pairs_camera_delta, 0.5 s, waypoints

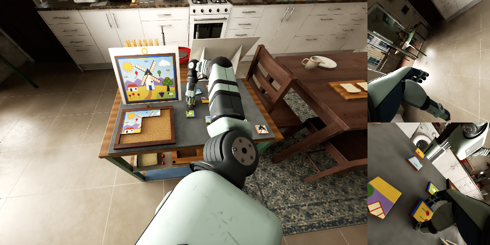R 50 -126 759, -1 58 81, -18 80 -57, 48, tips 13 9 105, 20 70 105, 6 70 105, -9 34 55. L -548 292 179, -1 57 82, 88 39 -27, 81, tips 13 10 103, 18 -89 104, 3 -89 105, -11 -90 102. Base. Head -53 55. Camera 576, 0 -57 -82

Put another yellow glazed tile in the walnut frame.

R: position x=+0 y=-3 z=-4 rotation rx=+0.1 ry=+0.0 rz=+0.1 grip=-17 thumb thumb_x=+1 thumb_y=+13 thumb_z=-2 index index_x=+0 index_y=-8 index_z=+0 middle middle_x=+0 middle_y=-8 middle_z=-2 ring ring_x=+0 ring_y=+0 ring_z=-3 | L: position x=+0 y=+0 z=+0 rotation rx=+0.1 ry=+0.0 rz=+0.0 | base forward=+0 left=+0 turn_left=+0.0 | head pan=+0.2 tilt=+0.0
